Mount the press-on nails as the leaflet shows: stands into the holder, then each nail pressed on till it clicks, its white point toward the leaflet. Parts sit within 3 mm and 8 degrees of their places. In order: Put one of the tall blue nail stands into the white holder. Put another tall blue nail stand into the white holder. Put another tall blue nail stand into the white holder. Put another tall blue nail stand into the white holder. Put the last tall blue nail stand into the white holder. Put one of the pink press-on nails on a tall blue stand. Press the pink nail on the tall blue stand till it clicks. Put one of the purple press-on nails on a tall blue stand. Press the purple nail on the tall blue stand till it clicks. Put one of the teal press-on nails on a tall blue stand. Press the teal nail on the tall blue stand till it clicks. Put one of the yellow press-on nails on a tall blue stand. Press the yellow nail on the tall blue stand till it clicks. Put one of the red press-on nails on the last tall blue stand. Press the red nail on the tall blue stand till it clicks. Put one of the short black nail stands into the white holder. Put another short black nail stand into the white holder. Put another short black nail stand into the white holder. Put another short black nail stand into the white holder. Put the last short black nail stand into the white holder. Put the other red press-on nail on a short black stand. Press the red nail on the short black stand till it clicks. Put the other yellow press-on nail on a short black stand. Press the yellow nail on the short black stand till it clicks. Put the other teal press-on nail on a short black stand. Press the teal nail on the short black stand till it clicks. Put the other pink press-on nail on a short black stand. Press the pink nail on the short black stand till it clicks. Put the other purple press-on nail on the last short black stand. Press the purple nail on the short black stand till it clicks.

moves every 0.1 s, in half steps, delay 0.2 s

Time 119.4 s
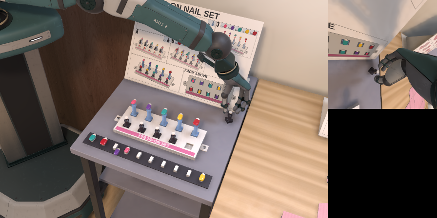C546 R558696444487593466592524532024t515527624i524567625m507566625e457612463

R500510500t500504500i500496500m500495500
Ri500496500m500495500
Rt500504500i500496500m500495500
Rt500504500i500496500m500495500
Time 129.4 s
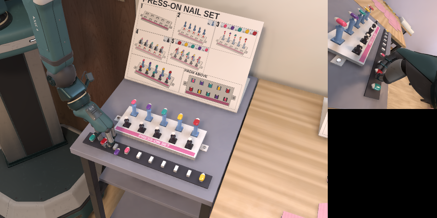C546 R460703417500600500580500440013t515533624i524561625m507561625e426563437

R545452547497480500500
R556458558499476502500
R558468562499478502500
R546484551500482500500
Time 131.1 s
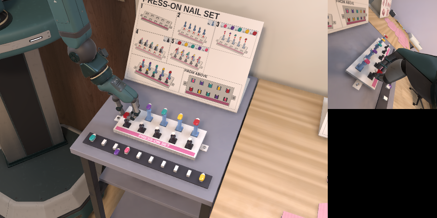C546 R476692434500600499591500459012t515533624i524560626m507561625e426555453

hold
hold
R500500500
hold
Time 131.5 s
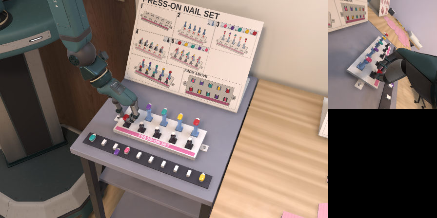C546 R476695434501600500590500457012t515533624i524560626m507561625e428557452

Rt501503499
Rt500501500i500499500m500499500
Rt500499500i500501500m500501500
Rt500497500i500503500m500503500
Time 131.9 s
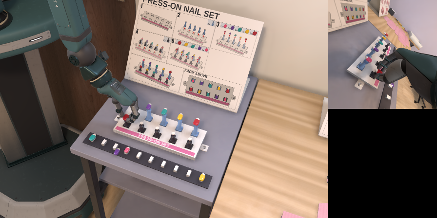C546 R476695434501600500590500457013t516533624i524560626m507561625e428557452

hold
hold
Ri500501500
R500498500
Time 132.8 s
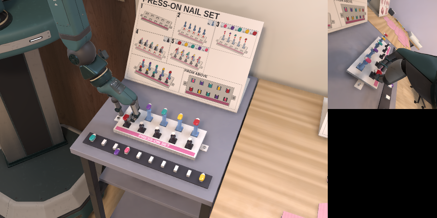C546 R476694434500600500590500457019t516530624i524564626m507564625e428556452

hold
hold
hold
R508500493
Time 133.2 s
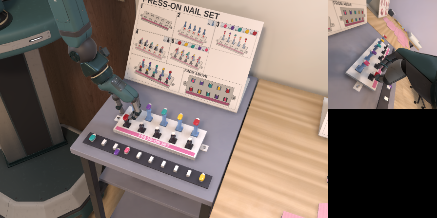C546 R477691434501600501591500457019t515530624i524564626m507564625e426554453

R517498488499500502500
R519500487
R513502490
R507504495
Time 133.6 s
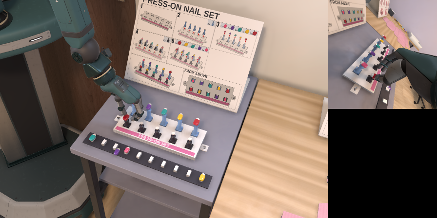C546 R479691432500600500591500458019t515530624i524564626m507564625e426555453

R501506498
R498508499
R497510500
R497512500
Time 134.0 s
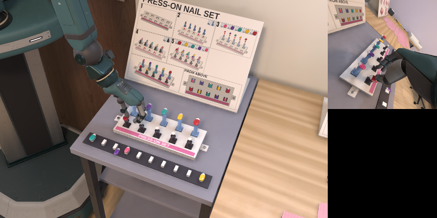C546 R480692431500600500591500458018t515530624i524564626m507564625e427556452

R499514502
Rt500498501
hold
R498512499
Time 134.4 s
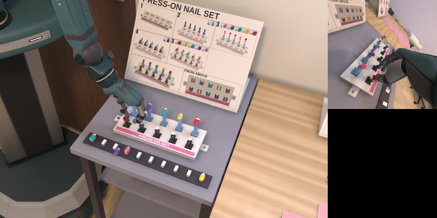C546 R480693432500600500591500458017t515531624i524564626m507564625e428556452

hold
Rt501492501i500505500m500505500
R500504500t501490501
R503494497t501489501
R512486489t501491501
R527480476498502499500t500497500
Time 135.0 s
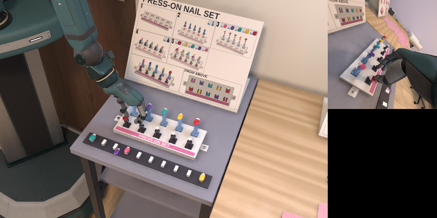C546 R480692432500600500591501458026t515527624i524568626m507568625e428556452

R551486456500504500500t499502500
R570496439500506500500t499504500
R581506429500506500500
R585508427498504499500
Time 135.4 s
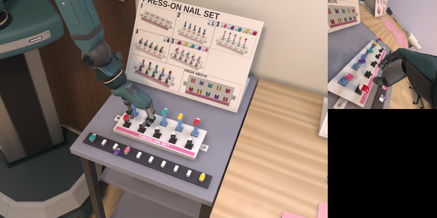C546 R489689425500600500590501456031t515522625i524569626m507569625e427556451

R585510427498504499500
R583512426498506499500
R582514428
R582518428498504499500
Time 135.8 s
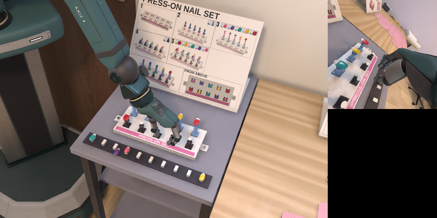C546 R507691409499600500588501453029t515525625i524569626m507569625e433566445

R581520429
R577522434500504497500
R560522448
R538520466
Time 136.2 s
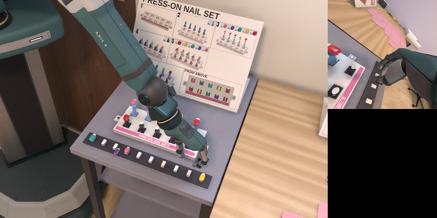C546 R525695394499600500587501450029t515525625i524569626m507569625e440582439

R519512482
R508508493
R503504497
hold
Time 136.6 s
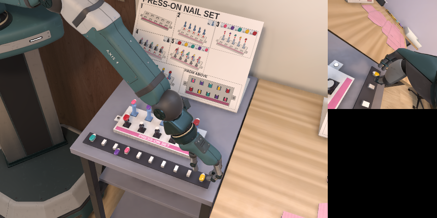C546 R532699388499600500586501449029t515525625i524569626m507569625e444595435

R498498499500500500500
hold
R500500500
R500504500t500507500i500494500m500495500
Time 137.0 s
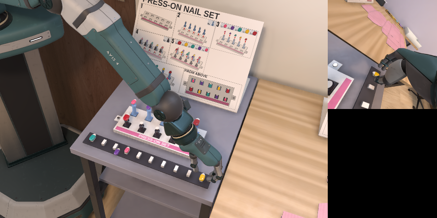C546 R532699387500600500586500449029t515525625i524569626m507569625e444595435

R500514500
R497522500t500507500i500494500m500495500
R497522500t500506500i500494500m500495500
R497514500t500506500i500494500m500495500
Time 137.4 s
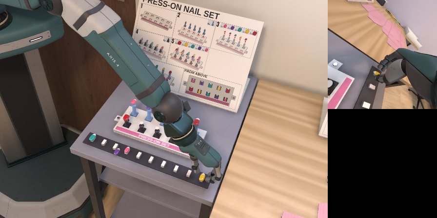C546 R532701387500600500586500449019t515530625i524564626m507565625e444596435

R500506500t500506500i500494500m500495500
R500502500t500503499i500493499m500494499
Rt500505498i500497499m500498499
hold
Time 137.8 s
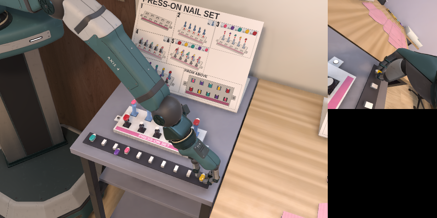C546 R532704387500600500586500449009t515535626i524558626m507560626e445598435

Rt501506498i499500499
hold
hold
R499498502
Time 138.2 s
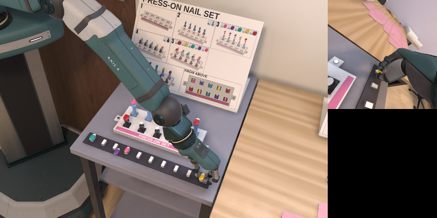C546 R532704387500600500586500449009t515535625i524558626m507560625e445598435

R493484505
R486472514
R464466535500498500500
R443468554500496500500
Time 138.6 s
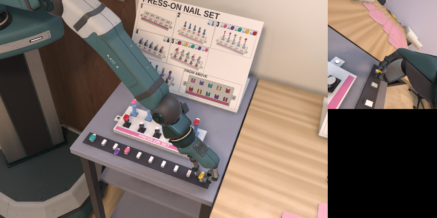C546 R531702388500600500586500449009t515535625i524559626m507560625e444597435

R431472565500496500500
R426476569500496500500
R425480570500494503500
R426482572500494503500
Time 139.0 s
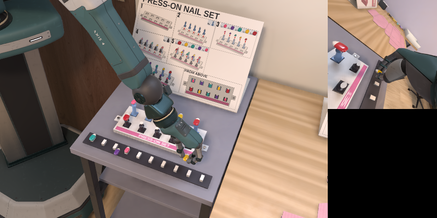C546 R519695400501600499587499451009t515535625i524559626m507560625e440580439

R426484572502494501500
R426488572502494501500
R428492570500494503500
R433494567500494503500
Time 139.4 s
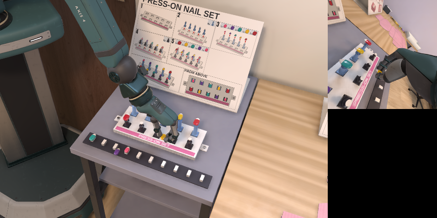C546 R503691415500600499589499455009t515535625i524559626m507560625e434566446

R448500551502494501500
R464506535
R482508519502498501500
R495506509
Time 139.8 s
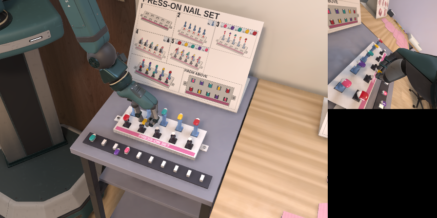C546 R490691427500600499591499459009t515535625i524559626m507560625e429558451

hold
hold
hold
R499506502501502498500
R499512502504504498500
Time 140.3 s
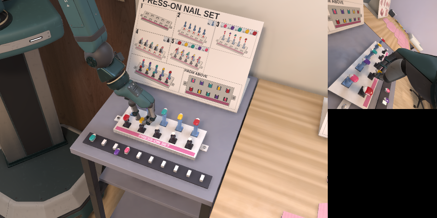C546 R488692429500600499591500459009t515535625i524559626m507560625e429558452

R499514502504504498500
R500512500503504500500
R500508500
hold
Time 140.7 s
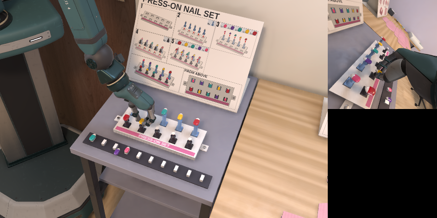C546 R488694429500600501590500457009t515535625i524559626m507560625e430559451

hold
Rt500503499
Rt500501500i500499500m500499500
Rt500499500i500501500m500501500
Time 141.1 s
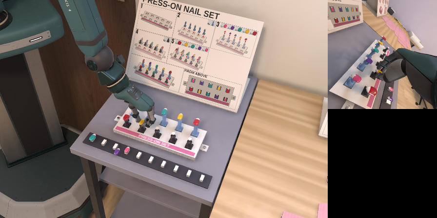C546 R488695429500600502590500456009t515535625i524559626m507560625e431560451

Rt500497500i500504500m500504500
Rt500497500
hold
Rt500498500m500499500
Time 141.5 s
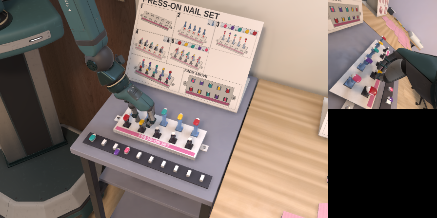C546 R488695429500600502590500456012t515534625i524560626m507561625e431560451

Rm500499500
hold
R500498500
R500496500
R497492500
R500488500
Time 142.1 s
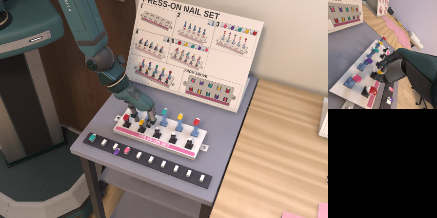C546 R488695429500600502590501456017t515531625i524563626m507563625e431560451

R503486500498498499500
R506486499
R506492499499498502500
hold
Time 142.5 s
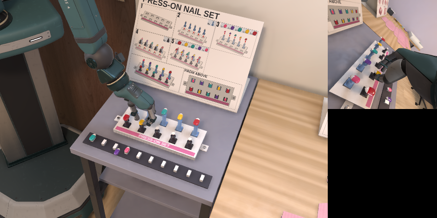C546 R488692429501600501590500457017t515531625i524563626m507563625e430558451

R500500500500500500500
hold
R501500498
R508500493
